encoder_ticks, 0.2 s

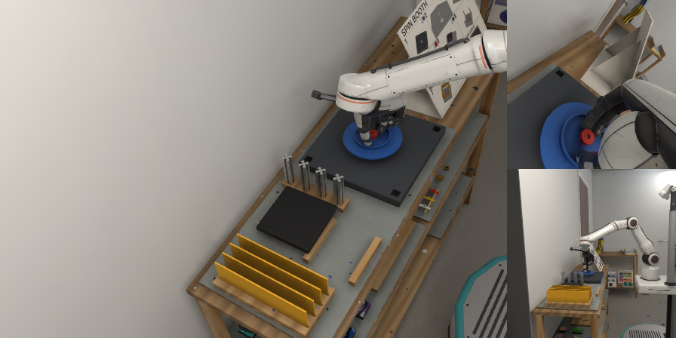R joints -21 26 89 -64 97 89, 623 76 87, -1 1 -100, 5 -100 -1, 34, tips 21 40 177, 34 95 178, 9 95 178, -14 58 94, -31 56 83. Torso joints 455. Base. Camera 158 1031 1159, 47 -48 -74, -81 -57 -15
1811,2338,3066,1319,3147,3063,34,21,40,177,34,95,178,9,95,178,-14,58,94,-31,56,83,455,0,0,2048

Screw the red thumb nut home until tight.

1814,2236,3213,1343,2894,2990,39,21,34,178,34,94,178,9,95,178,-14,58,94,-30,56,84,455,0,0,2048
